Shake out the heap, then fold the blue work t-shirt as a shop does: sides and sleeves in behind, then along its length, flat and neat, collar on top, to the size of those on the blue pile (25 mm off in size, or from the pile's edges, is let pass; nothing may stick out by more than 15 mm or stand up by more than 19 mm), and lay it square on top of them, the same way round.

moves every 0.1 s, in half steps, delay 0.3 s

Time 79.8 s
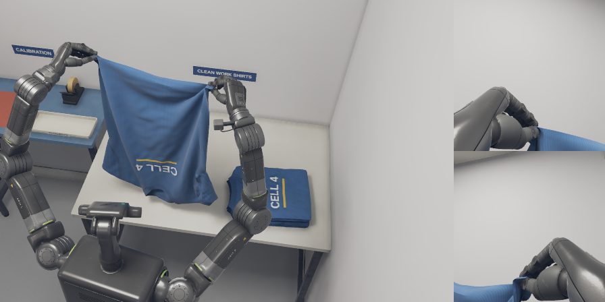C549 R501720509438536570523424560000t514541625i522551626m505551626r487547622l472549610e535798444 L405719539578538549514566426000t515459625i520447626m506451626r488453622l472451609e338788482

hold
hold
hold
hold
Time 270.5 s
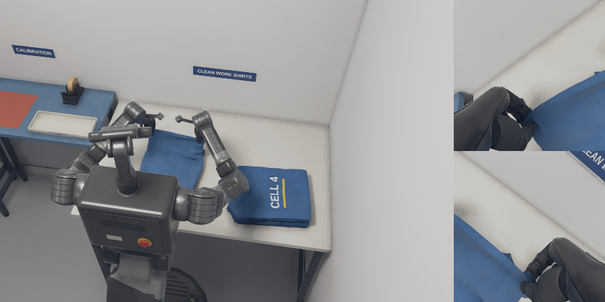C549 R485876594491599488511513598003t514537624i516555625m503555626r487548622l472549609e524849510 L429876601505599485486486402000t517451620i521440625m504443624r487447622l472445609e372851529

R494422438512490498500 L489422439513510500500
R493428434510488497500 L490430434510512502500
R492434429506486495500 L490436428508512504500
R491440425506486495500 L492440424505514503500
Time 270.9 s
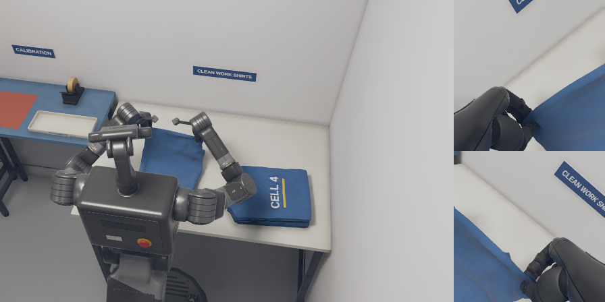C549 R484863584494600496506505600003t514537624i516555625m503555626r487548622l472549609e531848506 L427863591505600495480496402000t517451620i521440625m504443624r487447622l472445609e365852527

R490440424506486495500e521482501 L491440422505514503500e472474510
R490442424505486496500e532466505 L491442422505514503500e458456518
R489442426503486495500e542446507 L492444424505514503500e449440523
R490454428502486496500e551440502 L492454427503516503500e450440517
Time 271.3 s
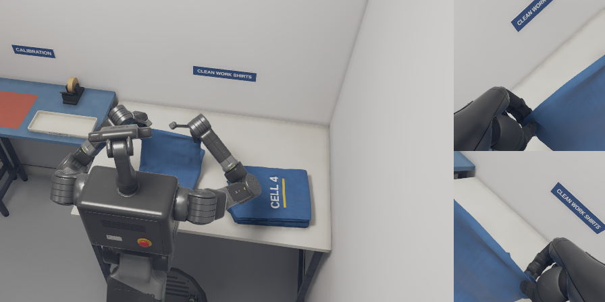C549 R482850572496600502498498600003t514537624i516555625m503555626r487548622l472549609e535846505 L426850579504600502473503404000t517451620i521440625m504443624r487447622l472445609e361850527

R492468429500484497500e552440494 L493466431501516502500e448442512
R491478432498484501500e552442488 L491478432498516501500e448446506
R492480437498486501500e547444488 L492480437497514500500e451448503
R494484458498490501500e529460492 L493486457497510500500e467464501
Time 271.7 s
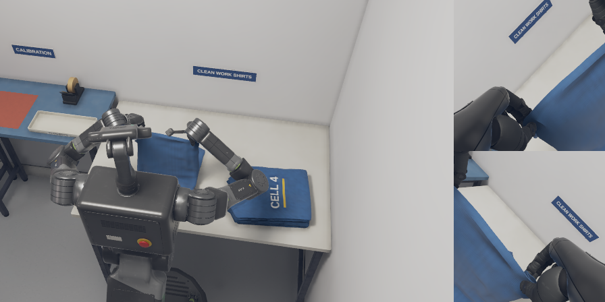C549 R480838556500600506488494599003t515537624i516555625m503555626r487548622l472549609e542838505 L424838563502600506463506407000t517451620i521440625m504443624r487447622l472445609e353841530

Le484482500
hold
R500500500
hold
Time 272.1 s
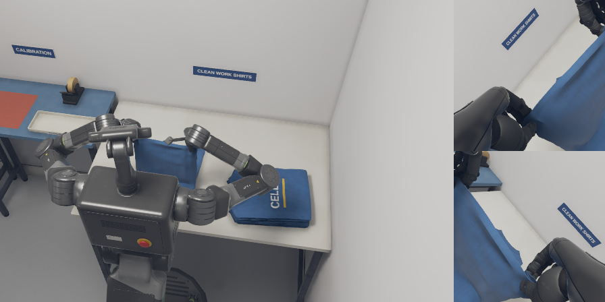C549 R479835546499600506480494598003t515537624i516555625m503555626r487547622l472549609e551828503 L422835553502600505455506411000t517451620i521440625m504443624r487447622l472445609e344832531

hold
hold
B494500500
B482500500
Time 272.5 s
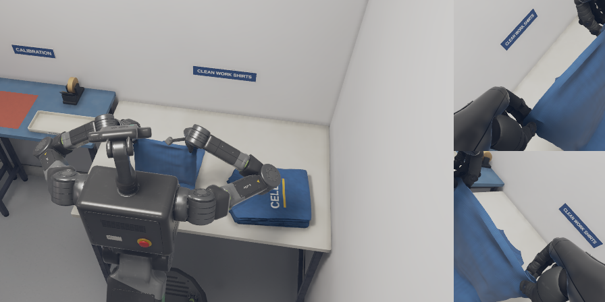C549 R479835545499600505478495597003t515537624i516555626m503555626r487547622l472549609e551828503 L422835552502600505454505411000t517451620i521440625m504443624r487447622l472445609e344831531

B467500500
B454500500
B445500500
B440500500
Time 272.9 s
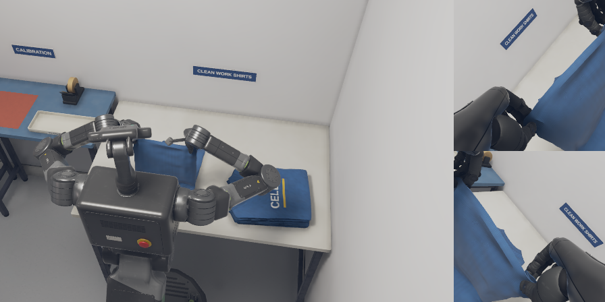C549 R479835544499600505478495598003t515537624i516555626m503555626r487547622l472549609e550828500 L422835551502600504454505411000t517451620i521440625m504443624r487447622l472445609e344831528

B441500500
B447500500
B458500500
B472500500
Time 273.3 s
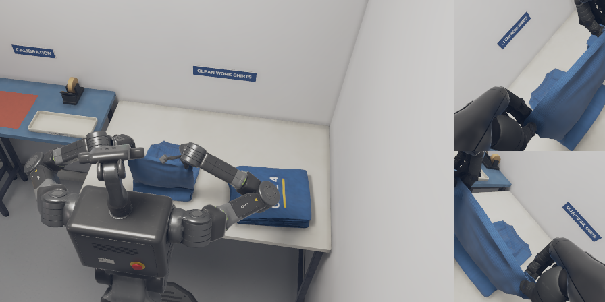C549 R476834520499600505478495597003t515537624i516555626m503555626r487547622l472549609e548828479 L419835527502600505454506411000t517451620i521440625m504443624r487447622l472445609e341831508

B487500500
hold
hold
hold
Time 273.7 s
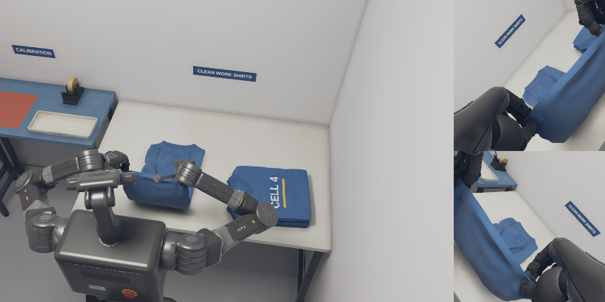C549 R473834502499600506478494597003t515537624i516555626m503555626r487547622l472549609e545828461 L416834509502600505454506411000t517451620i521440625m504443624r487447622l472445609e338831489

hold
hold
hold
hold
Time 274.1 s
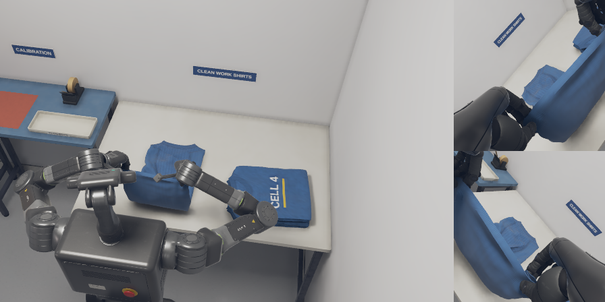C549 R473835503499600505478495598003t515537624i516555626m503555626r487547622l472549609e545828461 L416835511502600504454505411000t517451620i521440625m504443624r487447622l472445609e338831489

hold
hold
hold
hold
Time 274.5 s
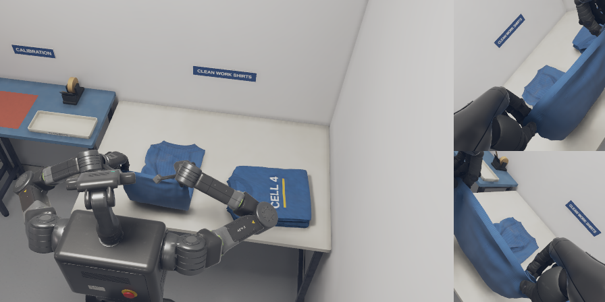C549 R473835502499600505478495597003t515537624i516555626m503555626r487547622l472549609e545828461 L416835509502600505454505411000t517451620i521440625m504443624r487447622l472445609e338831489

hold
hold
hold
hold
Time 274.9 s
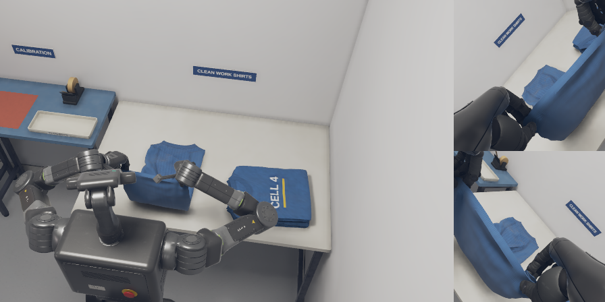C549 R473835502499600505478495597003t515537624i516555626m503555626r487547622l472549609e545828461 L416835510502600505454505411000t517451620i521440625m504443624r487447622l472445609e338831489

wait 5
R500498500 L500498500 B499500500
R500498503 L500498503 B498500500
R501498507 L501498507 B496500500
R502496509 L502496509 B494500500
R502496512 L502496512 B492500500
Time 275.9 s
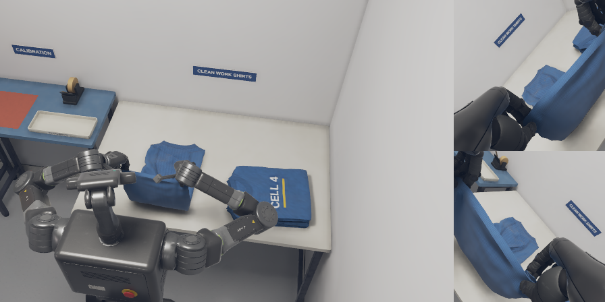C549 R473835503499600505478495597003t515537624i516555626m503555626r487547622l472549609e545828461 L416835510502600505454505411000t517451620i521440625m504443624r487447622l472445609e338831489

R501496514 L501498514 B491500500
R502498519 L502498519 B490500500
R503498523 L503498523 B489500500
R503498526 L503498526 B488500500
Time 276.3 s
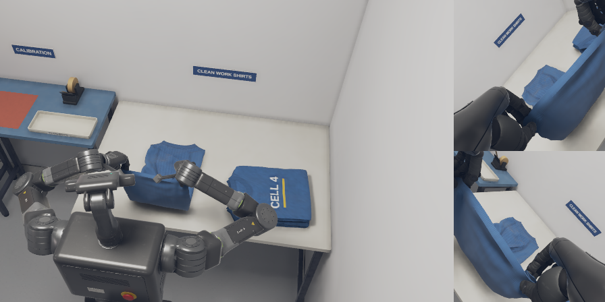C549 R473835502499600505478495597003t515537624i516555626m503555626r487547622l472549609e545828459 L416835510502600505454505411000t517451620i521440625m504443624r487447622l472445609e338831487

R504498527 L504498527 B486500500
R504498527 L503498529 B485500500
R504498530 L504496530 B484500500
R502498532 L504498530 B484500500
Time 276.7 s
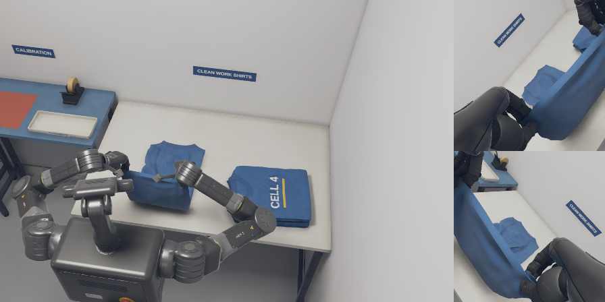C549 R473835503499600505478495597003t515537624i516555626m503555626r487547622l472549609e543828455 L416835510502600505454505411000t517451620i521440625m504443624r487447622l472445609e338831483

R505498535 L505498535 B483500500
R505498535 L505498535 B482500500
R506496536 L503498536 B482500500
R504496533 L504496533 B482500500
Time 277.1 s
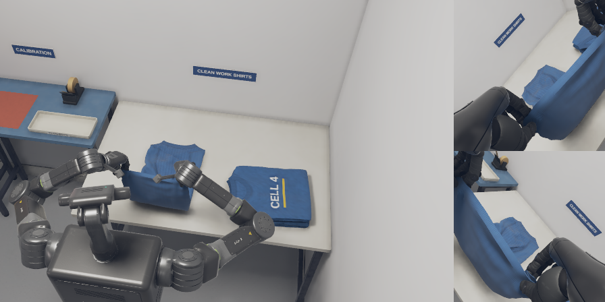C549 R473835502499600505478495597003t515537624i516555626m503555626r487547622l472549609e542828450 L416835510502600505454505411000t517451620i521440625m504443624r487447622l472445609e338830477

R505496535 L505498535 B483500500
R503500536 L505498535 B483500500
R505498535 L505498535 B483500500
R504498533 L504498533 B484500500
